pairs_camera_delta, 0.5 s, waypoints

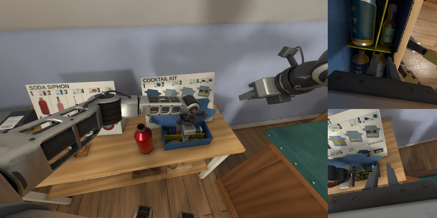R 303 -44 400, -8 17 98, 99 -11 10, 21. L 103 144 555, 1 77 64, 11 63 -77, 22. Base. Camera 565, 0 -70 -72

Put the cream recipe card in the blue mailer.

R: position x=+0 y=+0 z=+0 | L: position x=+1 y=-40 z=-65 rotation rx=+6.3 ry=-1.7 rz=-1.3
